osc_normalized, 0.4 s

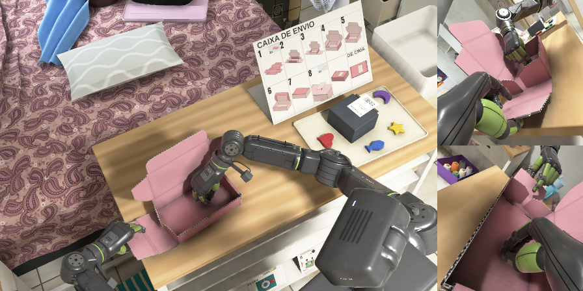R 552 28 17, 1 3 -100, 10 99 3, 0, tips 16 45 124, 24 50 125, 6 50 124, -10 43 56, -22 42 51. L 569 274 40, 10 -46 -88, -19 86 -48, 21, tips 17 -23 124, 15 -75 126, 7 -43 74, -10 -40 66, -22 -39 60. Base. Camera -99 410 1347, 48 -33 -81, -62 -78 -5

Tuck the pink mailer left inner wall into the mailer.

[0.000, 0.000, 0.000, 0.000, 0.000, 0.000, 1.00, 0.000, 0.000, 0.000, 0.000, 0.000, 0.000, 0.000, 0.000, 0.000, 0.000, 0.000, 0.000, 0.000, 0.000, 0.000, -0.016, -0.133, 0.247, 0.125, 0.021, -0.136, 0.52, -0.011, 0.019, 0.002, 0.000, 0.000, 0.000, 0.000, 0.000, 0.000, 0.000, 0.000, 0.000, 0.000, 0.000, 0.000, 0.000, 0.000, 0.000]
